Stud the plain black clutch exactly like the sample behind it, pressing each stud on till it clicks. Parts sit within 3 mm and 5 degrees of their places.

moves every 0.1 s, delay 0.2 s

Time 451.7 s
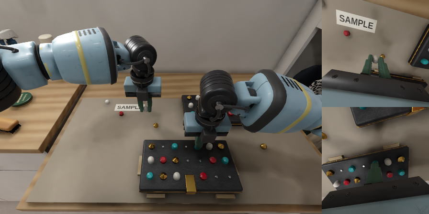C546 R533605305500600501600500500000e606560286 L489598338500600500600500500018e425536296 E500546

R540488519500504500500 L507499485
R546495522500504500500 L507500484
R546499522500504500500 L507500485
R546500523500505500500 L507500486
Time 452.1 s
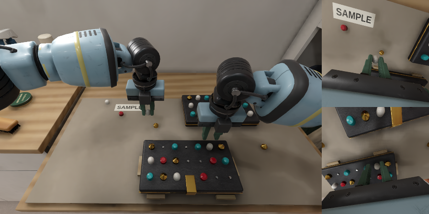C546 R544600310500600500600500497033e614557282 L492598333500600501600500500018e425535295 E500546

R546500523500505500500 L507500486499500500500
R545500522500505500500e517492485 L507500485
R546500523500505500500 L507501485e503495500
R546499523501504500500 L507500485
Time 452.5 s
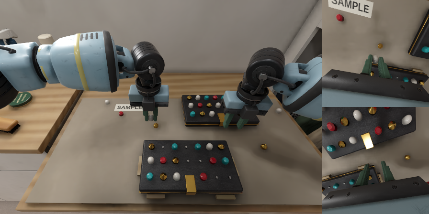C546 R565600320500600500600500490034e624555274 L495598327500600500600500500018e425535295 E500546

R546499523501504500500 L507500485
R546501522500505500500 L507501485
R546500523500505500500 L507500486
R546500523501504500500 L507500486
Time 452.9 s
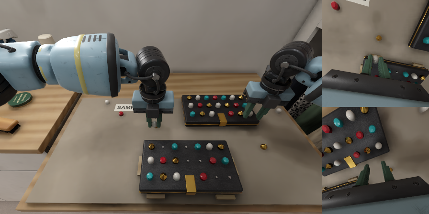C546 R585600331500600500599500484034e629553269 L498598320500600500600500500018e426533295 E500546

R546500523501504500500 L507501485
R546500523501505499500 L507501485
R545501523500505499500 L507500485
R542505521500504499500 L507500486
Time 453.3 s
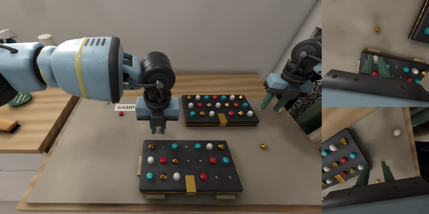C546 R606600341499600500597501477034e630552268 L501598313500600500600500500018e427533295 E500546

R536509519501504499500 L506501488
R524514513501505499500 L504502491
R512516507501505500500 L503502493
R505511503
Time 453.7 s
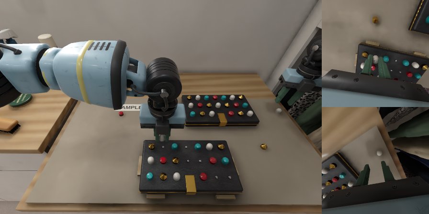C546 R625602350500600500595500470034e625551273 L504598307500600500600500500018e429533296 E500546

hold
R499501501500500499500 L500500500
hold
L500502500
